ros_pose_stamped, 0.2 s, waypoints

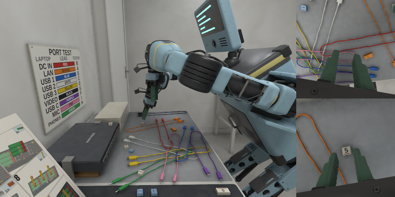R 575 -130 48, 33 5 -94, 13 -99 -1, 27. L 511 48 205, 4 -1 -100, -35 -94 -1, 25. Base. Camera 524 805 398, 2 -97 -25, -100 -2 -3
right_pose: {position: {x: 0.5750, y: -0.1299, z: 0.0477}, orientation: {x: -0.983, y: -0.065, z: -0.169, w: 0.016}}
right_gripper: {position: 0.0273}
left_pose: {position: {x: 0.5115, y: 0.0477, z: 0.2045}, orientation: {x: 0.984, y: -0.178, z: 0.018, w: 0.000}}
left_gripper: {position: 0.0247}
base: {forward: 0.0000, left: 0.0000, turn_left: 0.000}

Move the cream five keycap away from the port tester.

right_pose: {position: {x: 0.5818, y: -0.1283, z: 0.0237}, orientation: {x: -0.983, y: -0.066, z: -0.170, w: 0.017}}
left_pose: {position: {x: 0.5124, y: 0.0474, z: 0.2041}, orientation: {x: 0.984, y: -0.178, z: 0.020, w: 0.000}}
base: {forward: -0.0005, left: 0.0005, turn_left: 0.000}
